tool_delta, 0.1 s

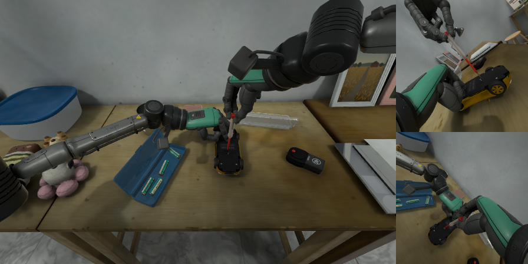R 79 239 320, -9 99 6, -38 -9 92, 2, tips 16 39 124, 24 57 125, 6 54 125, -10 43 56, -22 41 51. L 74 368 381, 59 80 6, -80 60 -5, 0, tips 21 -44 80, 17 -51 125, 6 -44 74, -10 -40 66, -22 -39 60. Base. Head 5 25. Camera 419, -2 67 75, 100 2 0

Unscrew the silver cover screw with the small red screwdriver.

R501502500497495551499t501509497i498493497m500498499r500500500l500500500 L500501502500500500500t500501500i499497500m500500500r500500500l500500501 B500500500 E499500
